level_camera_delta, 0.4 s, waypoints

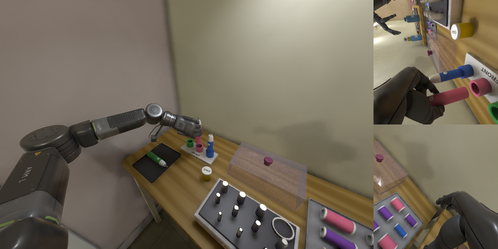R 464 243 31, 0 100 0, 41 0 91, 96, tips 15 -12 123, 21 106 124, 4 106 125, -13 107 122, -28 104 102. L 29 360 477, 60 57 56, -69 1 72, 10, tips 14 -29 124, 15 -62 126, 6 -45 63, -10 -43 56, -22 -42 51. Base. Head 24 25. Camera 501, -4 55 83, 100 7 0

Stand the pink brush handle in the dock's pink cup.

R500500500 L503520500499500499490t501483494i503518493m500500500r500500500l500500500 B500500500
